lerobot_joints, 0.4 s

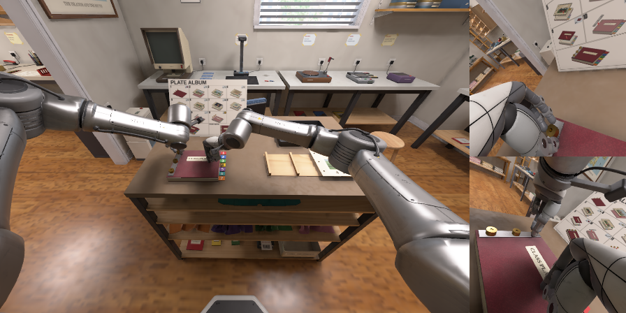R joints 73 31 -66 86 -118 50 -145, 636 110 43, 0 18 -98, 77 63 12, 0, tips 22 48 87, 18 53 135, 7 47 80, -11 44 72. L joints 93 55 -105 108 63 -82 128, 693 261 55, -1 1 -100, -64 -77 0, 19, tips 15 -31 134, 26 -68 135, 6 -65 136, -11 -47 60. Torso joints 691. Base. Head 0 42. Camera 137 1 517, 74 0 -67, 0 -100 0
{"right_j1.pos": 73.5, "right_j2.pos": 31.1, "right_j3.pos": -66.0, "right_j4.pos": 85.7, "right_j5.pos": -118.0, "right_j6.pos": 50.1, "right_j7.pos": -144.8, "right_grip.pos": 0, "right_thumb_x.pos": 22.4, "right_thumb_y.pos": 47.5, "right_thumb_z.pos": 87.0, "right_index_x.pos": 18.3, "right_index_y.pos": 53.3, "right_index_z.pos": 135.0, "right_middle_x.pos": 6.8, "right_middle_y.pos": 47.0, "right_middle_z.pos": 80.4, "right_ring_x.pos": -10.7, "right_ring_y.pos": 43.6, "right_ring_z.pos": 71.6, "left_j1.pos": 93.0, "left_j2.pos": 55.2, "left_j3.pos": -105.5, "left_j4.pos": 107.6, "left_j5.pos": 62.6, "left_j6.pos": -81.5, "left_j7.pos": 128.3, "left_grip.pos": 18, "left_thumb_x.pos": 15.4, "left_thumb_y.pos": -31.4, "left_thumb_z.pos": 133.9, "left_index_x.pos": 26.0, "left_index_y.pos": -68.4, "left_index_z.pos": 135.3, "left_middle_x.pos": 5.6, "left_middle_y.pos": -64.9, "left_middle_z.pos": 135.6, "left_ring_x.pos": -10.7, "left_ring_y.pos": -46.9, "left_ring_z.pos": 60.4, "t1.pos": 691.4, "forward.pos": 0.0, "left.pos": 0.0, "turn_left.pos": 0.0, "pan.pos": 0.0, "tilt.pos": 41.9}

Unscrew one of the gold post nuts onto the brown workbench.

{"right_j1.pos": 73.2, "right_j2.pos": 30.7, "right_j3.pos": -66.3, "right_j4.pos": 84.9, "right_j5.pos": -117.9, "right_j6.pos": 50.0, "right_j7.pos": -145.2, "right_grip.pos": 0, "right_thumb_x.pos": 22.1, "right_thumb_y.pos": 47.5, "right_thumb_z.pos": 87.4, "right_index_x.pos": 15.5, "right_index_y.pos": 66.9, "right_index_z.pos": 137.5, "right_middle_x.pos": 6.3, "right_middle_y.pos": 46.8, "right_middle_z.pos": 79.8, "right_ring_x.pos": -10.7, "right_ring_y.pos": 43.5, "right_ring_z.pos": 71.6, "left_j1.pos": 91.3, "left_j2.pos": 68.1, "left_j3.pos": -109.5, "left_j4.pos": 111.7, "left_j5.pos": 48.6, "left_j6.pos": -42.6, "left_j7.pos": 82.6, "left_grip.pos": 35, "left_thumb_x.pos": 14.7, "left_thumb_y.pos": -25.0, "left_thumb_z.pos": 133.9, "left_index_x.pos": 25.2, "left_index_y.pos": -76.2, "left_index_z.pos": 135.4, "left_middle_x.pos": 6.4, "left_middle_y.pos": -76.6, "left_middle_z.pos": 134.9, "left_ring_x.pos": -10.6, "left_ring_y.pos": -44.3, "left_ring_z.pos": 69.5, "t1.pos": 689.7, "forward.pos": 0.0, "left.pos": 0.0, "turn_left.pos": 0.0, "pan.pos": 0.2, "tilt.pos": 42.0}
